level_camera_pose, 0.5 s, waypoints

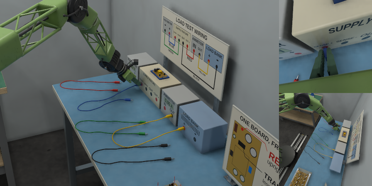R 18 975 1777, 62 73 28, 42 -1 -91, 10. Base. Camera 1015, 1 50 87, 100 -2 0
R505744694562573528542499409010 B500500500

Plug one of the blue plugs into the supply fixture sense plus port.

R505743694561574529542500409001 B500500499
